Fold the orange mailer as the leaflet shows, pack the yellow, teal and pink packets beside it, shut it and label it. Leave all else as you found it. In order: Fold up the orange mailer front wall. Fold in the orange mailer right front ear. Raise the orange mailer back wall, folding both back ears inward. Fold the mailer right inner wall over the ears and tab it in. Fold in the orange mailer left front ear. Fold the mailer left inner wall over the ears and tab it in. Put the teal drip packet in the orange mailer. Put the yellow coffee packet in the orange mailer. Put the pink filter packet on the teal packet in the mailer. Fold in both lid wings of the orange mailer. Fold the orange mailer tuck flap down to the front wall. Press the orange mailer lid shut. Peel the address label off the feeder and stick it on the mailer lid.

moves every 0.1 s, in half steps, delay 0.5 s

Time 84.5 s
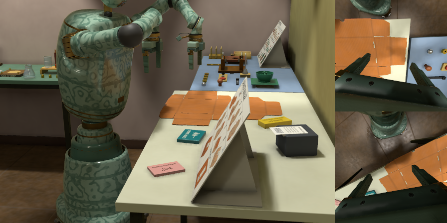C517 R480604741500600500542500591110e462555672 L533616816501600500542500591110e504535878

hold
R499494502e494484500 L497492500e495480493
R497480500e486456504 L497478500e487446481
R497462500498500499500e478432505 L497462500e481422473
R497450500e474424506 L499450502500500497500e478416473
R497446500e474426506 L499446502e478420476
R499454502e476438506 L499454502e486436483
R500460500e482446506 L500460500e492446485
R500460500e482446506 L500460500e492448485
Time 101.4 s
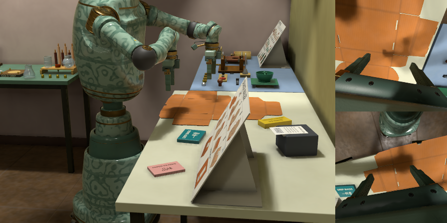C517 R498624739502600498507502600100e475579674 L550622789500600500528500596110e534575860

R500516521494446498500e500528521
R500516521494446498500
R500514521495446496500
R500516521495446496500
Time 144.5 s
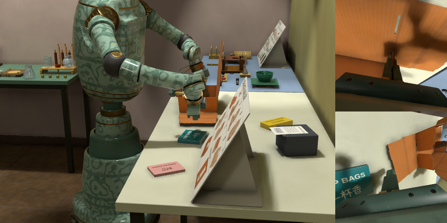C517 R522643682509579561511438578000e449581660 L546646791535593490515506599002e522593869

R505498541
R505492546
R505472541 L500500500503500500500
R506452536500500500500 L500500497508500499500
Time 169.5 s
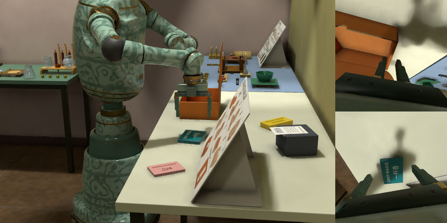C517 R518634663501600499596499472109e448565655 L531627777546588492517500599026e527592849

hold
R493528489500500500497
R488556477500500500496
R491562477
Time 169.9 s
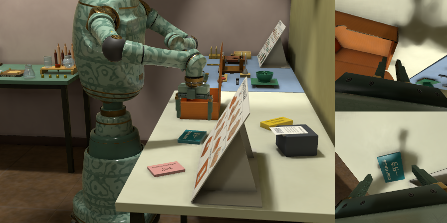C517 R518634661500600500595500468109e449565655 L531627777546588492517500599026e527592849

R495552485500498500497
R497548495
R500542500498500499497
R499526502
R498508499498500499497
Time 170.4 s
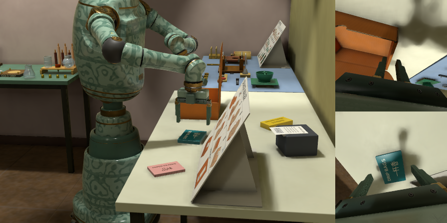C517 R517642658500600500595500468105e448568655 L531627777546588492517500599026e527592849

R499500502
hold
R499500502500500500497
hold
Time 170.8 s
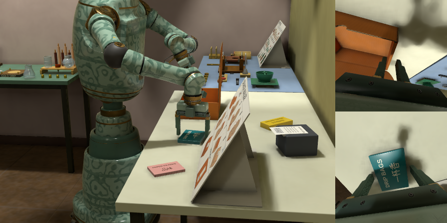C517 R517652657500600500595500468099e450572657 L531627777546588492517500599026e527592849

R500498500500500500497
hold
R500498500500500500497
hold
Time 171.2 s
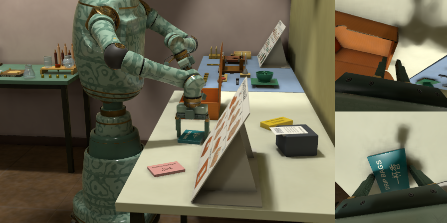C517 R517652657500600499595500468093e449572657 L531627777546588492517500599026e527592849

R499500502500500500497
hold
R500500500500500500497
hold
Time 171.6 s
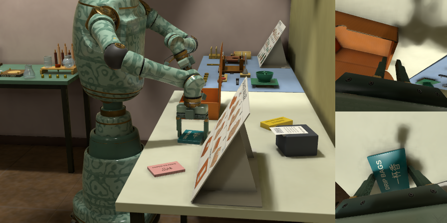C517 R517652657500600499595500468087e450572657 L531627777546588492517500599026e527592849

R500492500 L499498504500500503500
R499454502 L505494522506504518500
R499418507501496498500 L510486543508508533500
R498416536500480500500 L511482554509510542500
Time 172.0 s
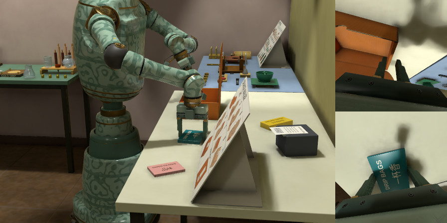C517 R517652657500600499595500468084e450572657 L531627777546588492517500599026e527592849

R498434567500462500500 L512480557510510543500
R500458587500450500500 L510480556510510543500e507470548
R500474598502444501500e520492504 L510482550509510539500e504476538
R500478605500442503500 L505488531506506524500
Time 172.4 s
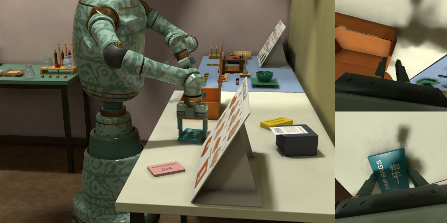C517 R517646657500600499595500469083e448568655 L532626780538592493519499598026e529589854

R500478605500442500500 L501494511
R498480604500440500500
R497480602502440501500 L499500502500500500500
R498480604502442501500 L500500500
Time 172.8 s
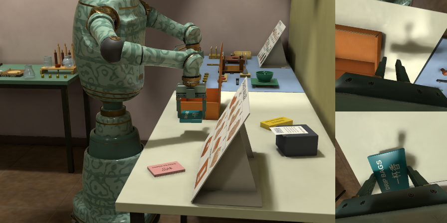C517 R517634675501600500600499503083e449565655 L534621793504600499528500596026e530583865

R498480604500442500500
R498480604500442500500
R498478604500442500500
R499480602500442500500
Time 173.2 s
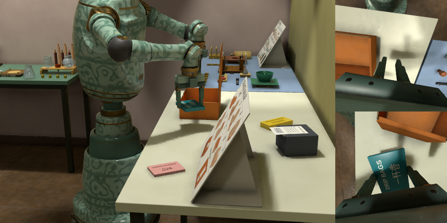C517 R516629697500600500589500546083e457566658 L534621795500600500529500596026e530582865

R498480604502442501500
R498480604502442501500
R497480595500446500500e558502558
R497486558500468500500e534508540
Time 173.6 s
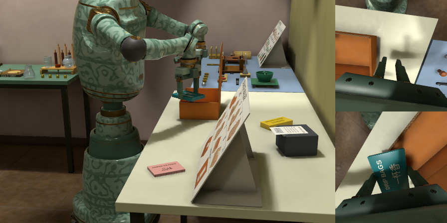C517 R516625719500600499560500580083e470567665 L534621795500600500529500596026e530582865

R499496520e510504513
hold
R500498497501500498500
hold
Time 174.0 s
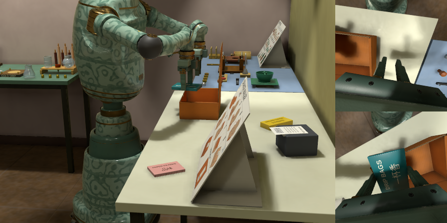C517 R516621739500600499526501597083e484567677 L534621795500600500529500596026e530582865

hold
hold
R529510478 L467498511
R559524456 L435498521
